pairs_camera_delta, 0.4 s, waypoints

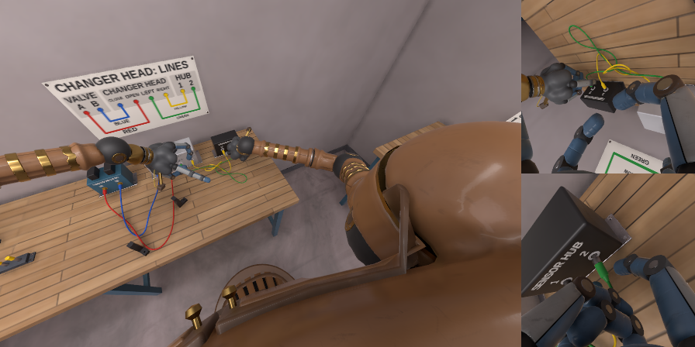R -145 -134 1024, -30 -4 95, 34 93 15, 0, tips 0 27 136, 25 0 179, 0 -25 92, -25 0 179. L -319 -47 766, 39 7 92, -50 85 15, 25, tips 0 22 163, 146 0 158, 0 -22 163, -146 0 157. Base. Camera 808, 0 -58 -81

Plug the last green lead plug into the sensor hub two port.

R: position x=+2 y=+3 z=+0 rotation rx=+0.2 ry=+0.3 rz=+0.4 thumb thumb_x=+0 thumb_y=+7 thumb_z=-14 index index_x=+1 index_y=+0 index_z=+1 middle middle_x=+0 middle_y=+1 middle_z=+12 ring ring_x=+0 ring_y=+0 ring_z=+0 | L: position x=+0 y=+0 z=+0 rotation rx=-0.2 ry=+0.5 rz=+0.8 grip=+1 thumb thumb_x=+0 thumb_y=+0 thumb_z=+0 index index_x=-1 index_y=+0 index_z=+1 middle middle_x=+0 middle_y=+0 middle_z=+0 ring ring_x=+0 ring_y=+0 ring_z=+0 | base forward=+0 left=+0 turn_left=+0.0
